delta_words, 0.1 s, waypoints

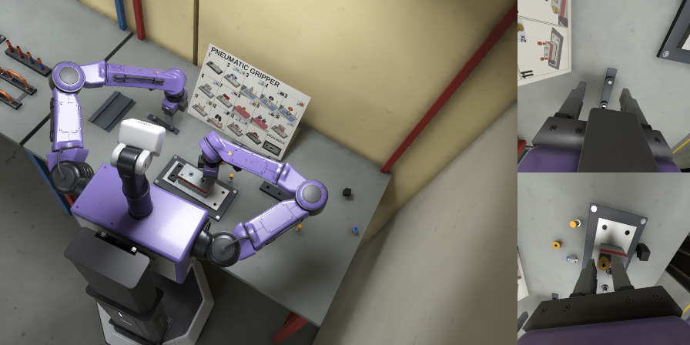R 25 1428 707, 0 100 0, -11 0 -99, 29. L -119 1463 971, 0 100 0, -49 0 -87, 65. Base. Camera 1547, 12 88 45, 99 -13 0

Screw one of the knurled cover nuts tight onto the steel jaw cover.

R right 0 ccw 54 L near 1 B500500500
